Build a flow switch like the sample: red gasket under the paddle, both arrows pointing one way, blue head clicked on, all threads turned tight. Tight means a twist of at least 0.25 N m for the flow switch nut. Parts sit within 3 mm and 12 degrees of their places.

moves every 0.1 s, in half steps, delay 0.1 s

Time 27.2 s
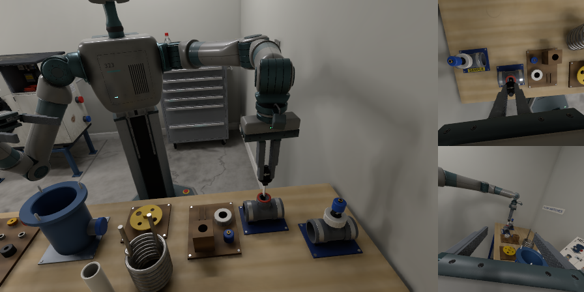C532 R371567388599507486487486402128e295635439 L529598364500600500401500487019e530532450

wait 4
L501500503
L500504500
L500508500
L500514500
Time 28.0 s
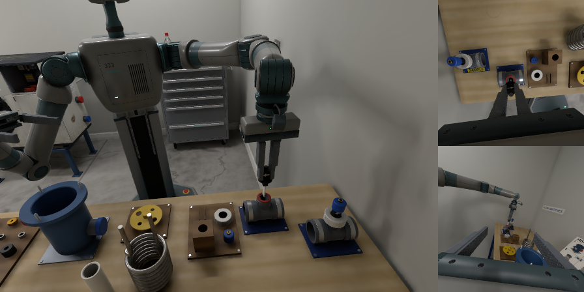C532 R371567388599507486487486402128e295635439 L529599364500600500401500487019e529533450

L501522503
L501532503
L501544503
L501552503
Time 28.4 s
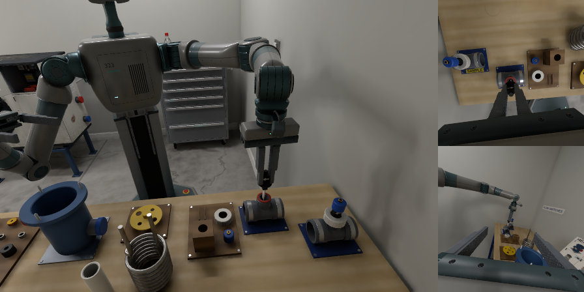C532 R371567388599507486487486402128e295635439 L529603364500600500401500487019e529535449

L501556503
L501554503
L501546503498500499500
L501538503e498518496
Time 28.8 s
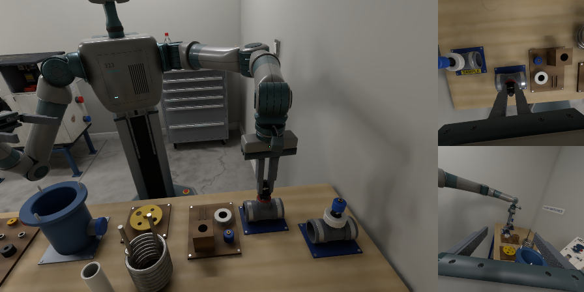C532 R371567388599507486487486402128e295635439 L529612364500600500401500487019e530540449

L499534502e496514495
L499526502
L499520502
L499522502
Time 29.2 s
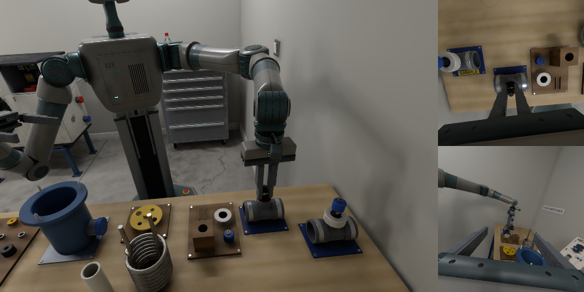C532 R371566388599507486487486402128e295635439 L529615364501600499401500487019e530541449

hold
hold
L501510503
L501502503500500500527
L501500503
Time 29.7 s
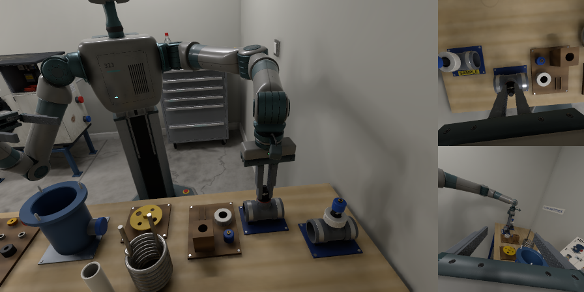C532 R371567388599507486487486402128e295635439 L529615364501600499401500487019e529541449

hold
hold
L497488505
L498486503500492500500
